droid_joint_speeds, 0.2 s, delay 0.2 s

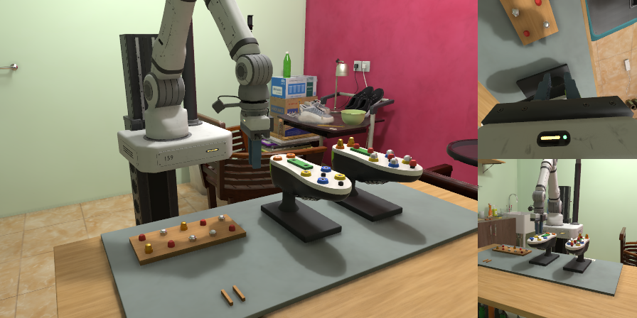R joints -7 25 118 1 38 -64, 511 60 166, -1 1 -100, -94 33 1, 25. Torso joints 541. Base. Camera 1236 -423 445, -82 49 -30, 52 85 -2

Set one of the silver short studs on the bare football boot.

[0.34, 0.29, 0.11, -0.03, -0.41, -1.53, 0.78, 0.000, 0.000, 0.000, 0.00]
